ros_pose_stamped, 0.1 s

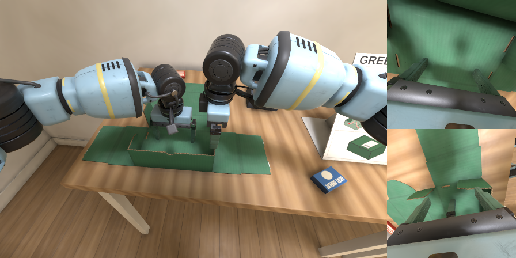R 518 -55 955, 10 -1 -99, -99 9 -10, 105. L 548 67 875, 2 0 -100, 10 100 0, 109. Base. Head 1 47. Camera 192 1 1301, 68 1 -73, 1 -100 0
right_pose: {position: {x: 0.5176, y: -0.0555, z: 0.9551}, orientation: {x: -0.672, y: 0.739, z: -0.038, w: 0.035}}
right_gripper: {position: 0.1054}
left_pose: {position: {x: 0.5481, y: 0.0666, z: 0.8749}, orientation: {x: 0.050, y: 0.999, z: 0.001, w: 0.008}}
left_gripper: {position: 0.1088}
base: {forward: 0.0000, left: 0.0000, turn_left: 0.000}
head: {pan: 0.010, tilt: 0.828}

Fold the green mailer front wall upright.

right_pose: {position: {x: 0.5267, y: -0.0580, z: 0.9455}, orientation: {x: -0.669, y: 0.740, z: -0.054, w: 0.048}}
right_gripper: {position: 0.1037}
left_pose: {position: {x: 0.5460, y: 0.0681, z: 0.8595}, orientation: {x: 0.054, y: 0.998, z: 0.016, w: 0.001}}
left_gripper: {position: 0.1100}
base: {forward: 0.0003, left: 0.0000, turn_left: 0.000}
head: {pan: 0.012, tilt: 0.829}
